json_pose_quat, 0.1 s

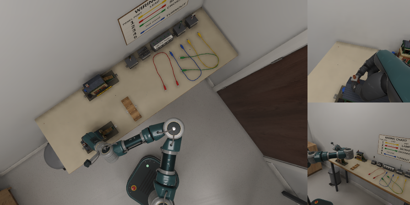R 529 -163 164, 28 48 -83, 91 -41 6, 0, tips 16 37 123, 16 58 124, 7 45 63, -10 43 56, -22 42 51. Base. Camera 276 -451 1277, 6 -9 -99, -84 -54 0
{"arm": {"position": [0.529, -0.163, 0.164], "rotation": [0.132, -0.799, -0.525, -0.260], "gripper": 0.000, "thumb": [0.016, 0.037, 0.123], "index": [0.016, 0.058, 0.124], "middle": [0.007, 0.045, 0.063], "ring": [-0.010, 0.043, 0.056], "little": [-0.022, 0.042, 0.051]}, "base": [0.000, 0.000, 0.000]}

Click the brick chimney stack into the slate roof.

{"arm": {"position": [0.528, -0.163, 0.163], "rotation": [0.156, -0.788, -0.516, -0.297], "thumb": [0.015, 0.054, 0.116], "index": [0.019, 0.041, 0.116], "little": [-0.021, 0.042, 0.051]}}
